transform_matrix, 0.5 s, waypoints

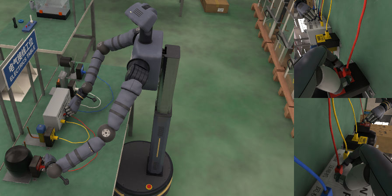R 519 101 58, 75 10 -65, -16 99 -4, 4, tips 20 35 123, 15 62 125, 7 45 63, -10 43 56, -22 42 51. L 530 524 56, 75 -7 -66, 16 99 7, 5, tips 19 -34 123, 15 -61 126, 7 -45 63, -10 -43 56, -22 -42 51. Base. Camera -20 1491 1481, 1 -75 -66, -99 -8 7
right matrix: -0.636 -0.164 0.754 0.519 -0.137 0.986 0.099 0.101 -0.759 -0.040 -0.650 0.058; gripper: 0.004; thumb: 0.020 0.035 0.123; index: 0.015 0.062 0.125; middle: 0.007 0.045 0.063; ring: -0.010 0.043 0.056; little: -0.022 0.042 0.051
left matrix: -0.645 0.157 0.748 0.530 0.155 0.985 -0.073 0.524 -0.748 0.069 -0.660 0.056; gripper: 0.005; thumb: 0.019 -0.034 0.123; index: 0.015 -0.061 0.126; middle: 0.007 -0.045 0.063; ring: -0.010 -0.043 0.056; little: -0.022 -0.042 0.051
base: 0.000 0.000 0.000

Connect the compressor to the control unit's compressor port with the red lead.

right matrix: -0.639 -0.034 0.768 0.517 0.001 0.999 0.045 0.103 -0.769 0.029 -0.638 0.057; gripper: 0.011; thumb: 0.021 0.030 0.123; index: 0.017 0.068 0.126; little: -0.021 0.041 0.052
left matrix: -0.651 0.031 0.759 0.527 0.015 0.999 -0.028 0.523 -0.759 -0.007 -0.651 0.057; gripper: 0.012; thumb: 0.020 -0.029 0.124; index: 0.016 -0.067 0.126; ring: -0.010 -0.044 0.056; little: -0.022 -0.042 0.052
base: 0.001 0.000 -0.003
